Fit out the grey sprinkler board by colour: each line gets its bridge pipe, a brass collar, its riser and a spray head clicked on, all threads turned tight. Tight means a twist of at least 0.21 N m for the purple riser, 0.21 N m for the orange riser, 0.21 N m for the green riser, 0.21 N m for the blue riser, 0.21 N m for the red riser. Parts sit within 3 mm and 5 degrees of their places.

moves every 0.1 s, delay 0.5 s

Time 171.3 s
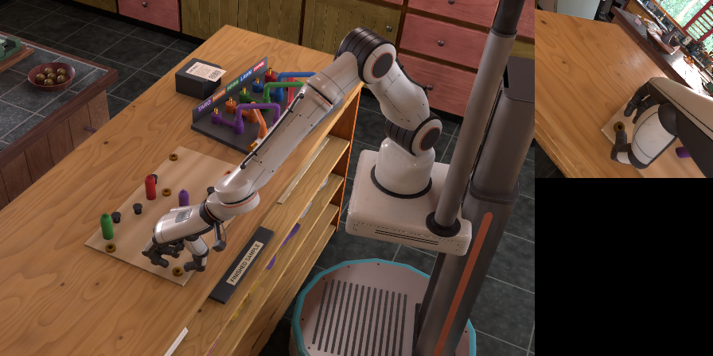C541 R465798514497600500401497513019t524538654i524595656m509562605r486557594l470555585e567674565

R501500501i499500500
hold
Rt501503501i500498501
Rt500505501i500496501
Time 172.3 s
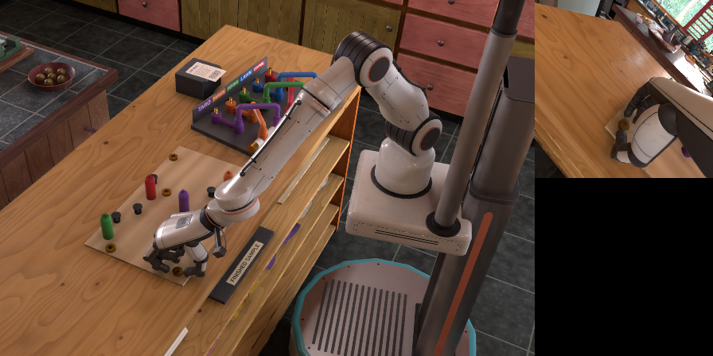C541 R466802514497600500401497513016t524541655i524594657m509562605r486557594l470555585e566676564

Rt500500499i500499500
Rt501504498i501496498m500500499r500500498l500500499
Rt501510496i502491495m500500495r500500496l500500496
Rt502514494i503487493r500500496l501500496
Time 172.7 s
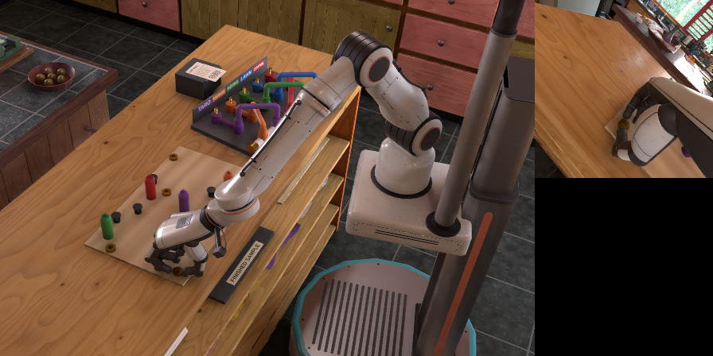C541 R466802514497600500401497513010t524544655i525587656m509562605r486557594l470555585e566676564

Rm500500495r500500496l501501496
R501496501t502514495i502486494m500500496r500500496l501501496
R501491501m500500496r500501496
R501482501m500500496r500501496l500501497
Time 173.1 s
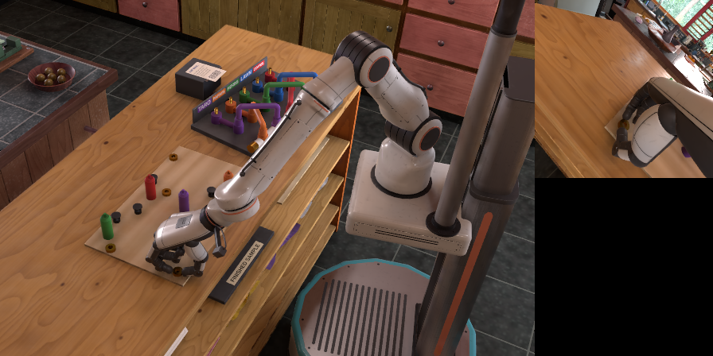C541 R466803514497600500401497513008t524545654i525585656m509562605r486557593l470555584e566676564

R501474502m500500496r500501496l500501497
R499463506m500500496r500501496l500501497
R497456513500500499500m500500496r500501496l500501497
R494457526500498498500
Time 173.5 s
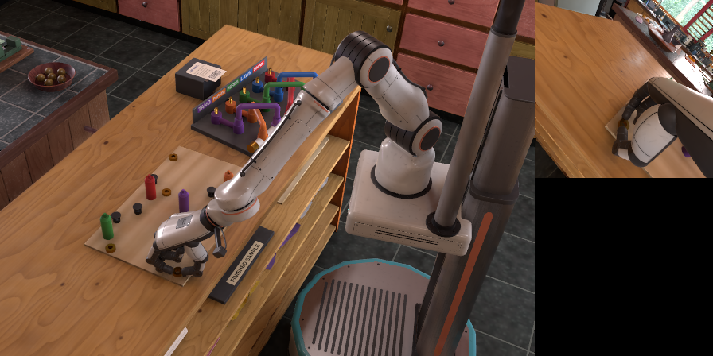C541 R466802514498600500401498513006t525546654i526585656m509562598r486557587l470556579e566675564

R491465537500495496500t501515493m500501497r499502498l500501498
R488478547500493495500
R487488551500493496500m500502499r499502499l500501499
R487497554500493496500
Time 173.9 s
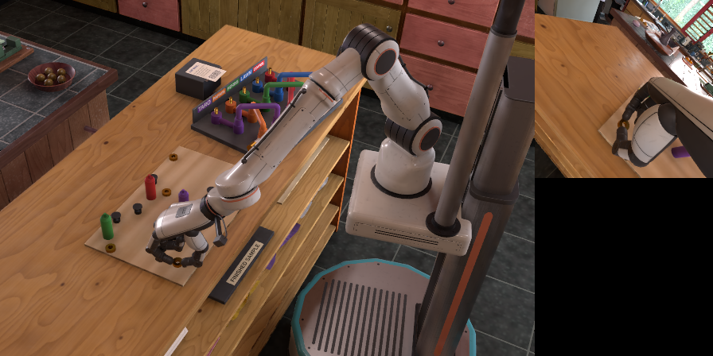C541 R465789515497600500401497513007t525545655i526584656m509562593r486558582l470558575e572670569

R488500554500493496500
R490502555500493496500
R492501555501493497500
R494501554501493499500
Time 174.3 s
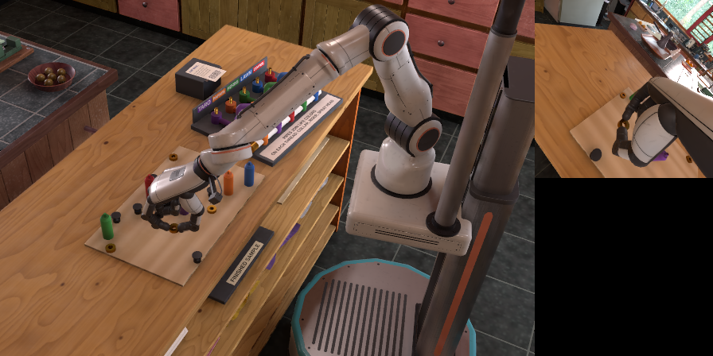C541 R462777532503600500400503506007t524546655i526584656m509563589r486560580l469559572e575665580

R496502554501493499500
R498502554500494499500
R499502555500494499500
R501502555501493499500
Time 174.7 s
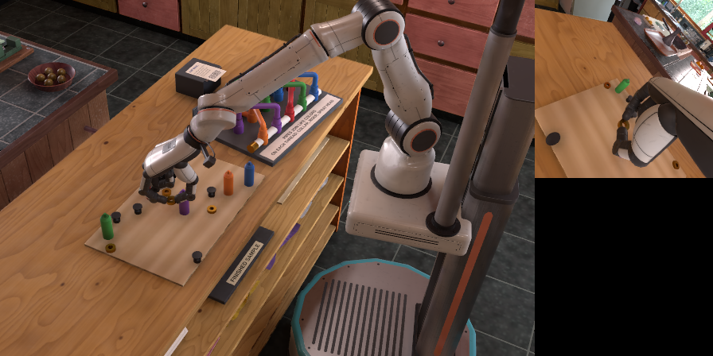C541 R457777556509600500401509495008t524546655i526584656m509564589r485561580l469559572e574664588

R503502555501493500500
R504502555500493501500
R506502555500493501500
R507502555500493501500
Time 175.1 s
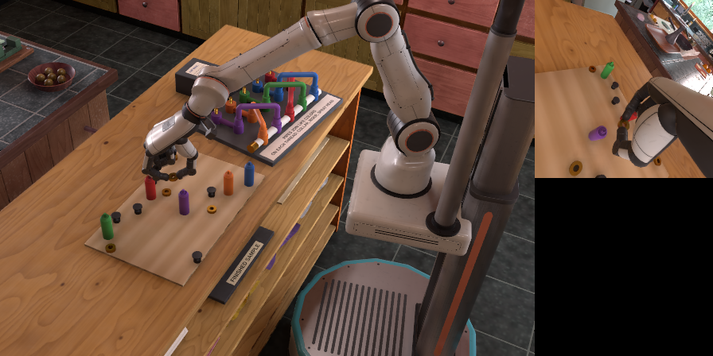C541 R456779579510599501402510485008t524546655i526584656m509564589r485561580l469559572e573664596

R509502555501493501500
R510502554500493501500
R512502554500493501500
R514502554500493502500
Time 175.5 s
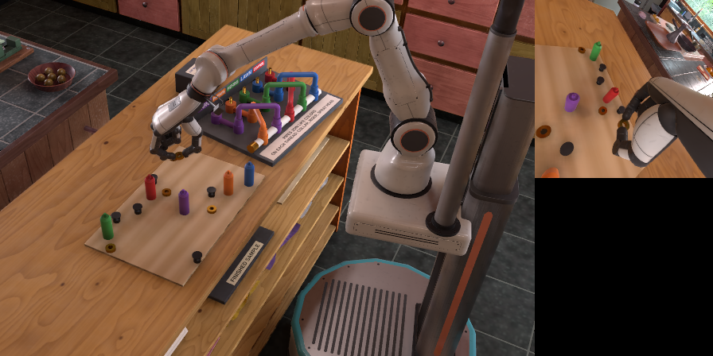C541 R458780603510600502404510475008t524546655i525584656m509564589r485561580l469559572e573664604

R515502554499493503500
R517503552498493503500
R518503552499494502500
R517502549499495502500
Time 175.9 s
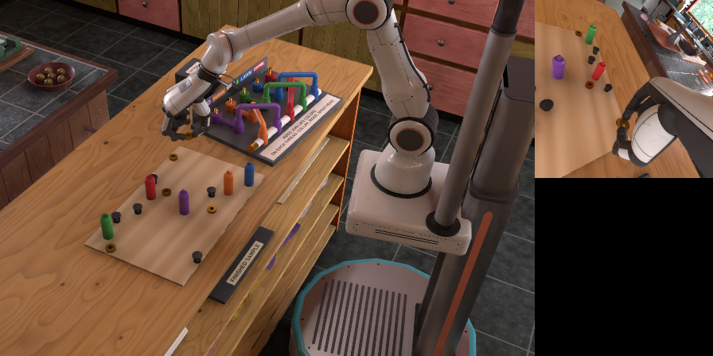C541 R462781626507600502407508465008t524546655i525584656m509564589r485561580l469559572e572666613

R517504546499495502500
R513505535499495502500
R509504524499495502500
R505502511
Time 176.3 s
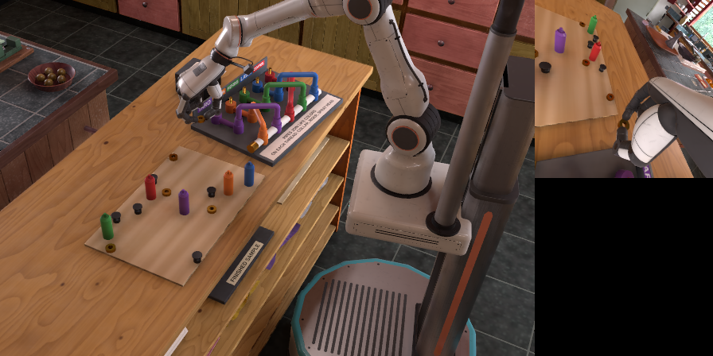C541 R469782649502600500411502455008t524546655i525584656m509564589r485561580l469559572e573668623

hold
hold
hold
hold
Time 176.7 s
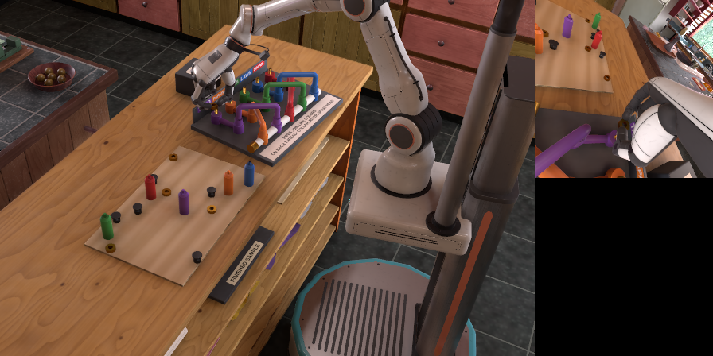C541 R475784666498600498415497448008t524546655i525584656m509564589r485561580l469559572e572672632

hold
R501499498
Rt502515493
hold
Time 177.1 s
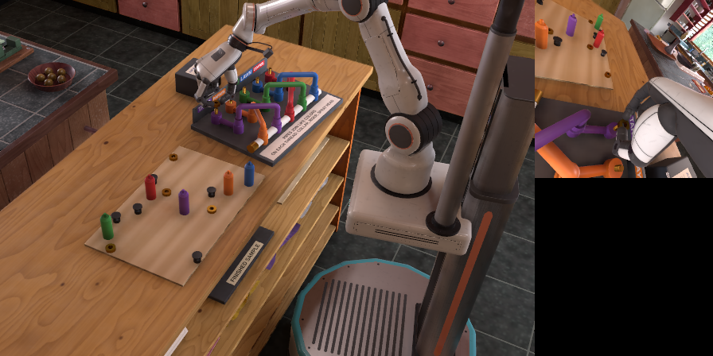C541 R476784668498600498415497447008t524546655i525584656m509564589r485561580l469559572e572672632

R501500499
hold
hold
R501502500499499499500
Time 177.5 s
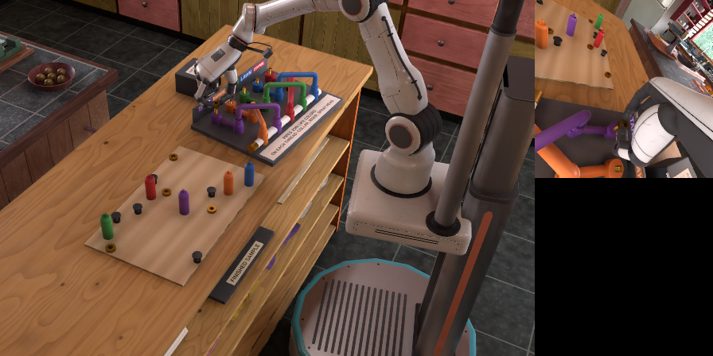C541 R476784668498600498415497447008t524546655i525584656m509564589r485561580l469559572e572672632

R502505499498499499500
R502507500498500499500
R501506500
R501506499
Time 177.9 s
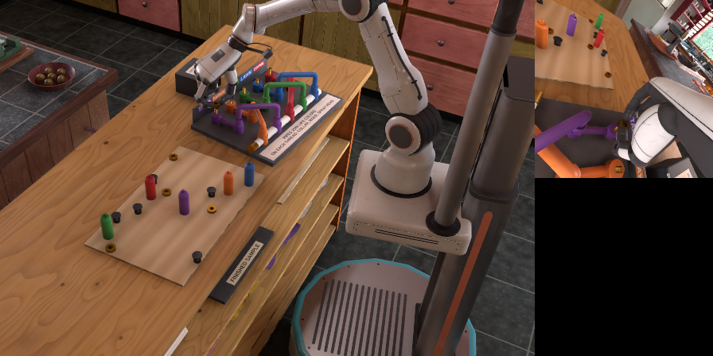C541 R476785668498600498415497447008t524546655i525584656m509564589r485561580l469559572e572672632

R501506499
R500506499
R500506499
R501506500
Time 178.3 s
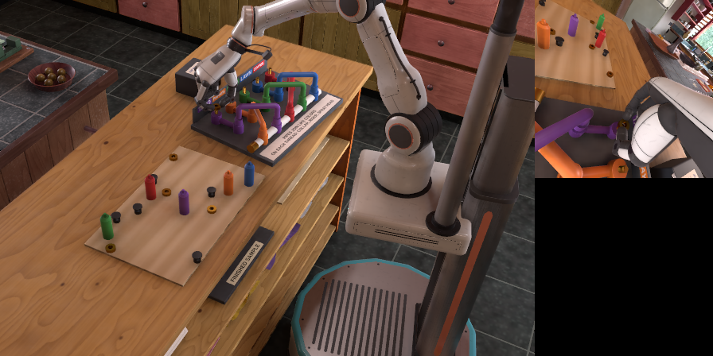C541 R476787668499600496416497447008t524546655i525584656m509564589r485561580l469559572e570674634

R501506500
R501504499
R501501499
hold
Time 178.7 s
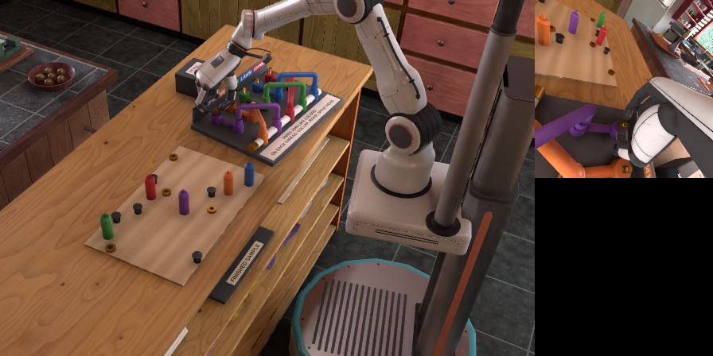C541 R476791667499600496416497447008t524546655i525584656m509564589r485561580l469559572e569675635

hold
Rt501507497i501493497
R502500499t500501500i500499500
R502499499t500499500i500501500
R501497500t500498500i500502500
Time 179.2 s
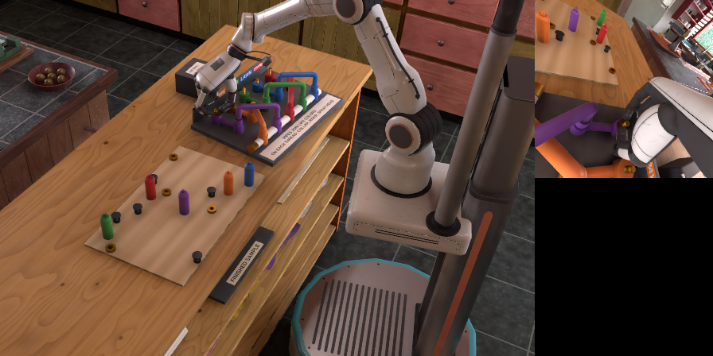C541 R476792667499600496415497447008t524545654i525585656m509564589r485561580l469559572e569676635

R500489499t500498500i500502500
R499480495t500497500i500503500
R492478483t500493500i499508500m500499506r500500504l501498504
R484483470t500495500i499508500m500499508r500499506l500498504
R479494461501500500500m500500508r501495507l501497508
R478503459501500501500m500500508r500498508l500499505
R478510458m500499507r500501505l501500504
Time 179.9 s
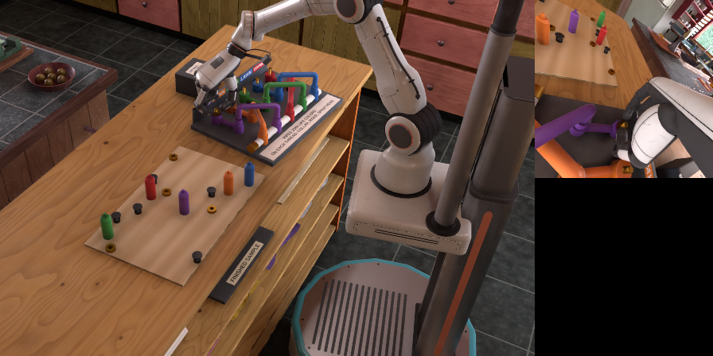C541 R476788667499600496416497447012t524543655i525588657m509564589r485561580l469559572e570674633

R478513458m500499506r500501505l501500502
R478515458r500500503l501500502
R478515459500500502500l500500502
R479515462r500499501l500500502
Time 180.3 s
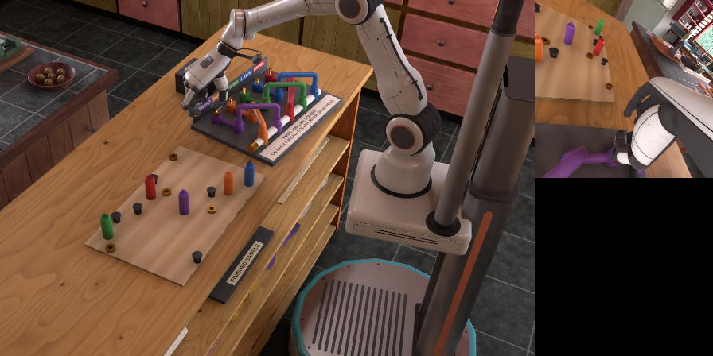C541 R468784654499600497416498447020t524538654i524595657m509563598r486557587l469556579e569672628

R481515465r500499501
R486512474l501499501
R491509483l501499501
R496504492
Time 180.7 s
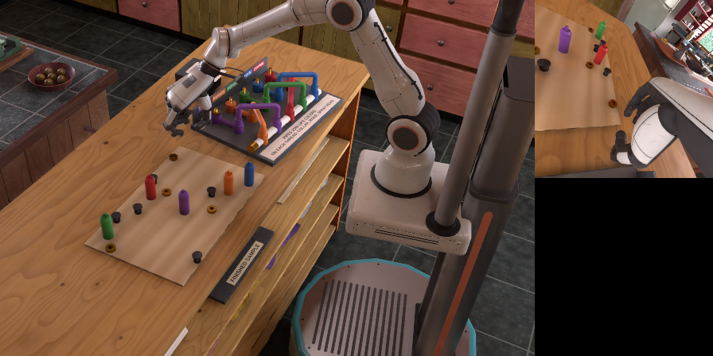C541 R456791634499600497416498446020t524537655i524596657m509562605r486558593l469556582e562674621

R500501498500500501500
hold
hold
hold
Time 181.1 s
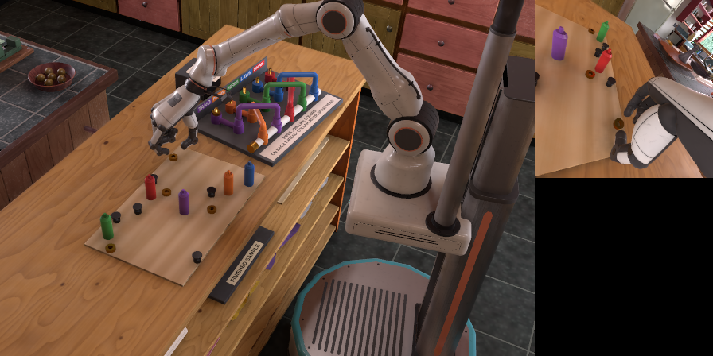C541 R449797623499600497416498446020t524538655i524596657m509562605r486557594l470556584e557677618

hold
hold
R501499501
hold
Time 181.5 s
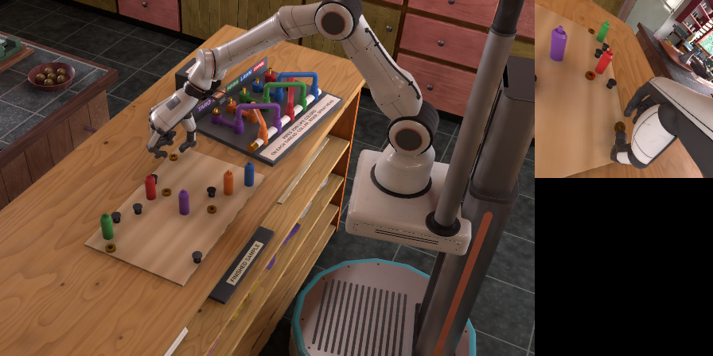C541 R449797622498600498416497446020t524538655i524596657m509562605r486557594l470555584e556677618

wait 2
R501505500
R501511500501500500500
R501512500
R500509500
hold
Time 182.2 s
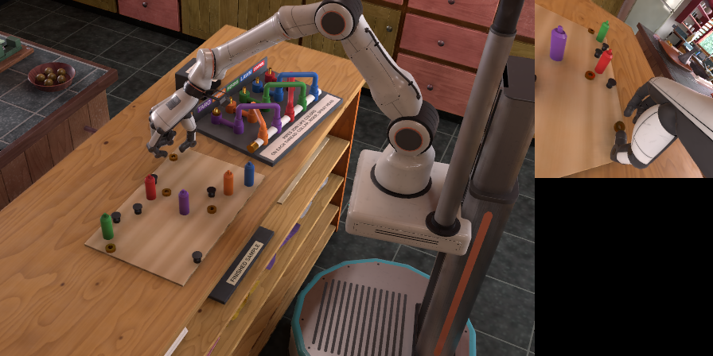C541 R449797622498600497416497446020t524538655i524596657m509562605r486557594l470555584e556677618

R501501500
hold
hold
Rt500505500i500496500
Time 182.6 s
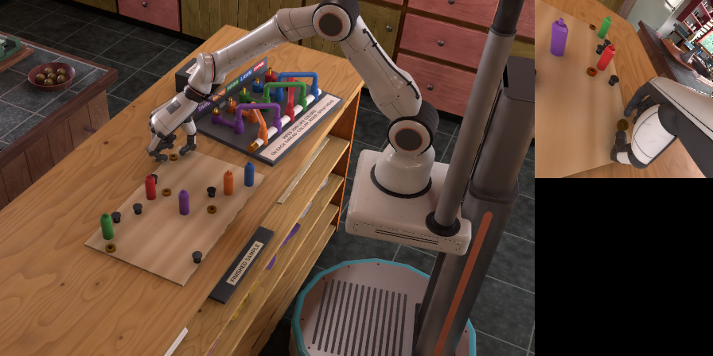C541 R449802622498600498416498446020t524538655i524596657m509562605r486557594l470555584e554679618

hold
Ri500496500
Rt500502500i500496500
Ri500496501
Rt500502501i500496501
Rt500503500i500496500
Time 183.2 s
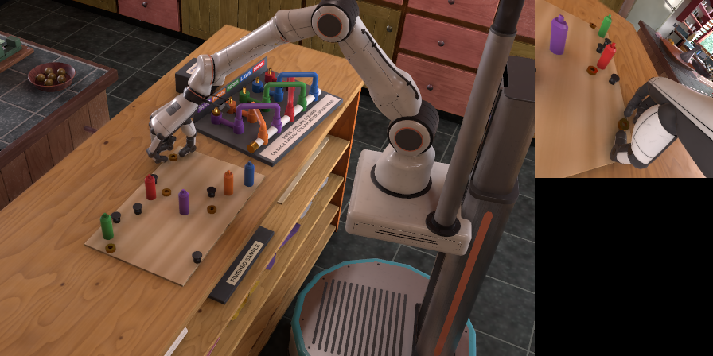C541 R448802622498600498416497446017t524540654i524593656m509562605r486557594l470555584e554679618

Rt500504500i500495500
Rt500504500i500495500
Rt500501499i500498499
Rt501507496i501493496m500500497r500501496l500501497
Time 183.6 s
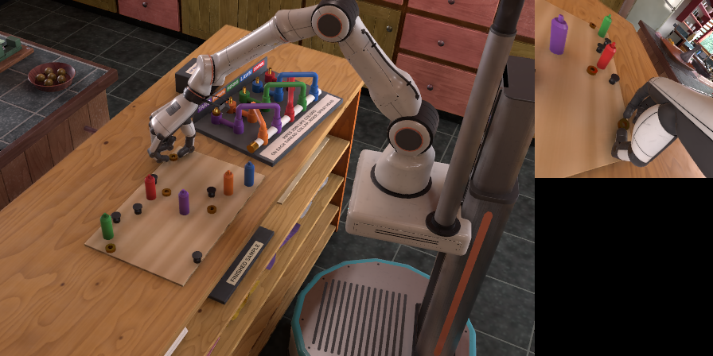C541 R448802622498600498416497446011t524543654i525589656m509562605r486557594l470555584e554679618

Rt501512494i502488494m500499495r500500496l501500496
R502498500t502513494r500500496l501501496
R502494500t502514495i503487495m500500495r500500496l501501496
R502488502i503486494m500500495r500500496
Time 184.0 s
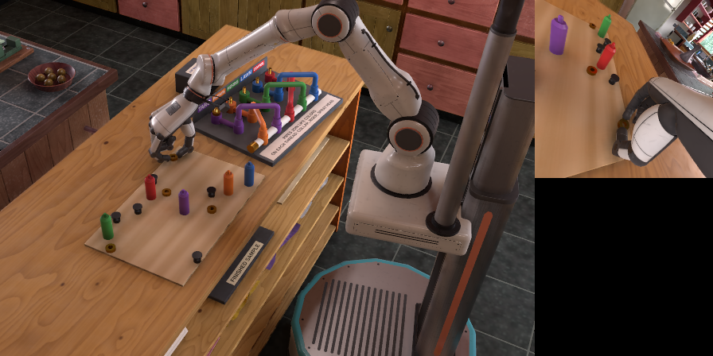C541 R448802622498600498416497446008t524545655i525586657m509562605r486557594l470555584e554679618

R503482505t502515494r500501496l500501497
R509477515m500500496r500501496l500501497
R517476529m500500496r500501496l500501497
R523477540
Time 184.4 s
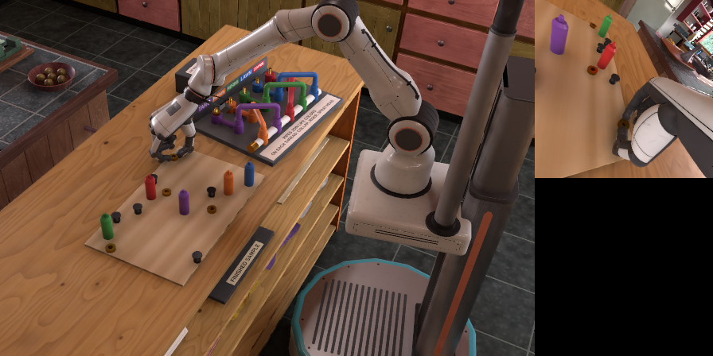C541 R449802622498600498416498446006t524546654i526585656m509561599r486557589l470557580e555679618

R526480544m500501496r499501497l500501497
R527483546
R527485547
R528487548m500502499r500502498
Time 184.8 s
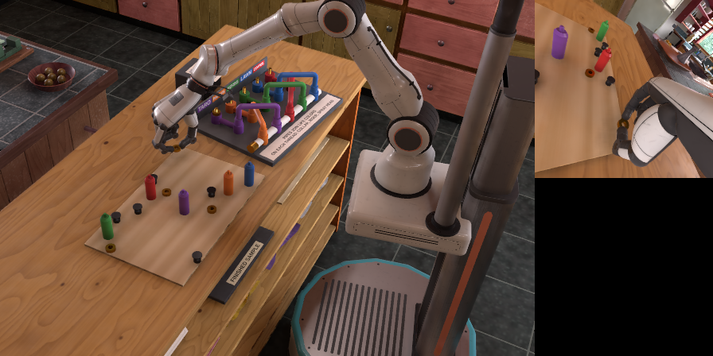C541 R452793629498600499416497446006t524546655i526585656m509562594r486558584l470558575e560675619

R527487547
R528487548500500499500
R528489547
R527494546
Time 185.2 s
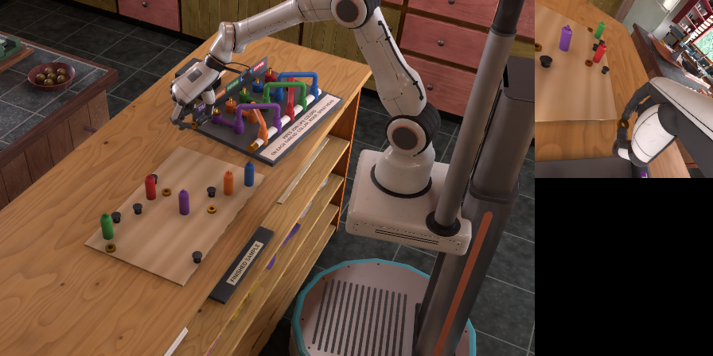C541 R464785648497600498416496446007t524546655i526585656m509563590r486559581l469559573e568671625

R526500545
R521506537
R514512522
R507512509
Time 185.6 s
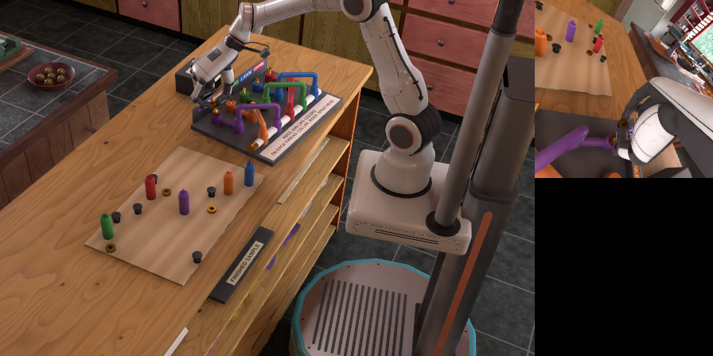C541 R476780668497600498416496447007t524546655i526585656m509564589r486560580l469559572e574671631

R503506502
hold
hold
R501499499
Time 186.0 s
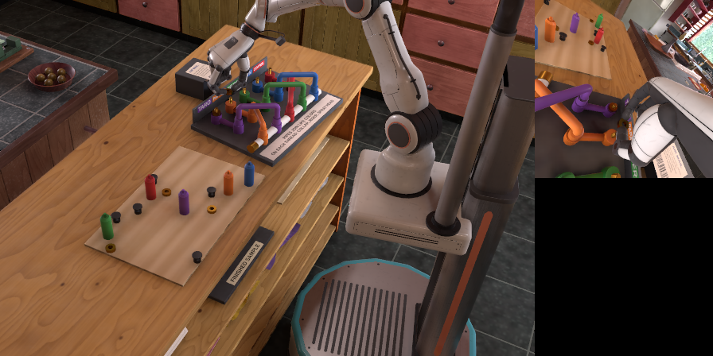C541 R486783683497600497416496446007t524546655i526585656m509564589r486560580l469559572e575674638

hold
R501499498
hold
hold
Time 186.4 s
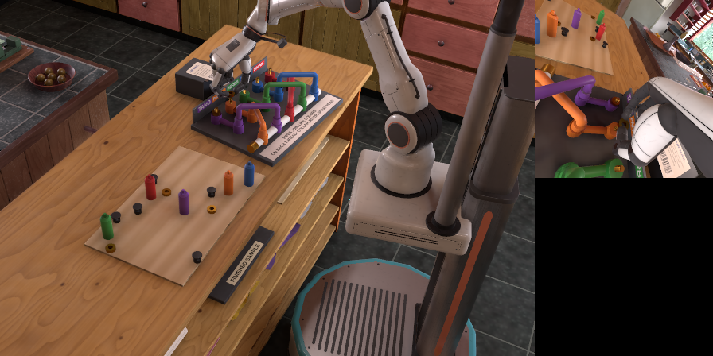C541 R486784684498600498416497446007t524546655i526585656m509564589r486560580l469559572e575675639

hold
R501503500499500500500
R500507501
R500509501499500499500
R501508499
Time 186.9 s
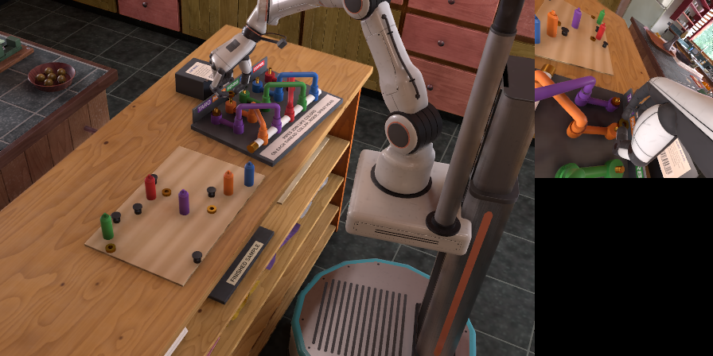C541 R486784683498600498416497446007t524546655i526585656m509564589r486560580l469559572e575674639

R501508499
R501507499
R501507499t503515494r499501499
R501507499
R501504500
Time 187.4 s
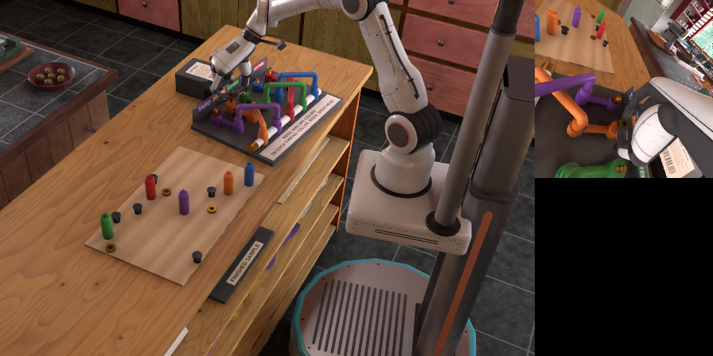C541 R486788684499600496416497446007t524546655i526585656m509564589r486560580l469559572e573676641

hold
R501500499
hold
Rt502511495i501490495
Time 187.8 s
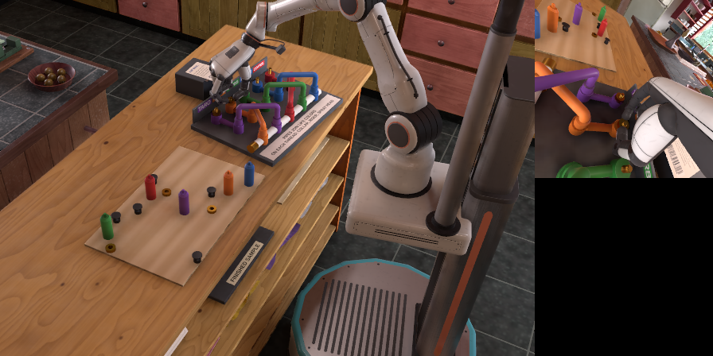C541 R486791684499600496416497446007t525546655i526585656m509564589r486560579l469559572e573677642

Rt501504499i500496499
R501499499t500499500i500501500
hold
R501497500t500498500i500502500
R501490500t500498500i500502500
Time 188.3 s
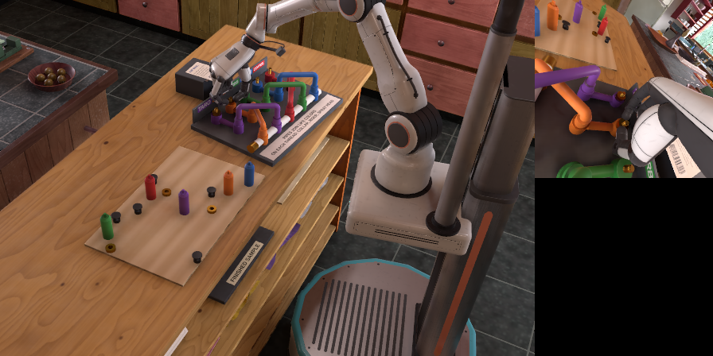C541 R486792684499600497416497446007t525546655i526585656m509564589r485561579l469559572e572678642

R501481499t500494500i500506500m500499502r500499502l500499502
R501473499t499495500i499506500m500499508r501496504l501497504
R501469499t499497500m500499508r500497509l501497508
R501473500i498502500m500500509r500499506l501499505
